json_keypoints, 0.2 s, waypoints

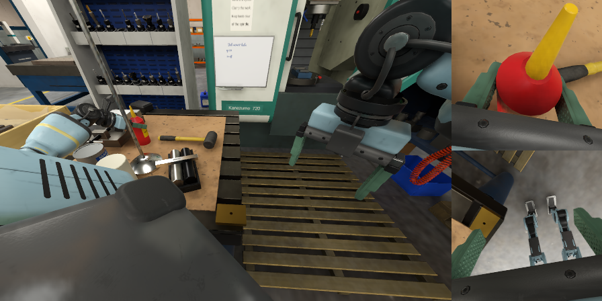R 428 58 1155, 0 0 -100, 0 -100 0, 110. L 339 823 1006, 81 14 -57, 18 -98 1, 61. Camera 153 59 1372, 57 54 -63, 69 -73 0
{"right": {"points": [428.3, 57.9, 1274.6, 428.3, 122.9, 1154.7, 428.3, -7.1, 1154.6]}, "left": {"points": [241.3, 805.5, 1073.9, 346.0, 782.9, 1006.3, 331.3, 862.9, 1005.6]}}

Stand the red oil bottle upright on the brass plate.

{"left": {"points": [240.6, 804.9, 1093.9, 344.9, 784.4, 1026.2, 331.0, 860.1, 1025.6]}}
